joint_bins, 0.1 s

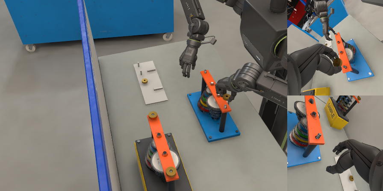R joints 118 40 -124 137 56 -44 69, 390 -47 134, 0 0 -100, 71 70 0, 48, tips 13 9 105, 20 69 105, 5 70 105, -8 34 56, -18 33 50. L joints 96 88 -82 134 118 -67 -30, 340 229 217, 0 0 -100, -25 97 0, 22, tips 13 -23 104, 20 -59 105, 5 -57 105, -9 -35 47, -19 -35 43. Torso joints 710. Base. Camera 756 980 1047, -10 -71 -70, -97 21 -8

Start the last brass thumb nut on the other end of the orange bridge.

128 128 128 128 128 128 128 153 128 128 128 128 128 128 128 128 128 128 128 128 128 128 128 125 129 126 129 125 131 125 25 128 128 128 128 128 128 128 128 128 128 128 128 128 128 128 128 128 128 128
